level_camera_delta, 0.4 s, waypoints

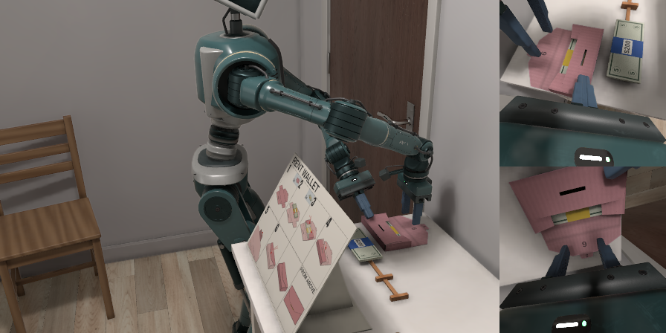R 414 775 1366, -2 100 6, -22 -6 97, 52. L 305 790 1408, 34 67 -66, -94 20 -29, 0. Base. Camera 828, -2 40 92, 100 6 0

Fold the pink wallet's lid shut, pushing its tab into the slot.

R527504505511501483478 L500512503503500501500 B500500500
